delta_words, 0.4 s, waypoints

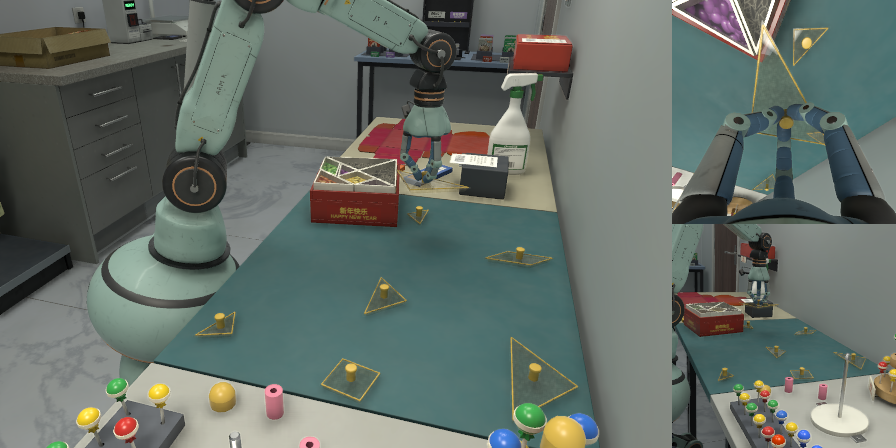R 186 393 1038, 1 100 -1, 99 -1 -16, 7, tips 0 -8 146, 11 6 146, -12 7 146. Base. Camera 537, 0 44 90, 100 0 0

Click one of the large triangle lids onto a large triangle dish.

R left 50 away 98 cw 40 close 7t500513493i484490490m515491491 B501500500
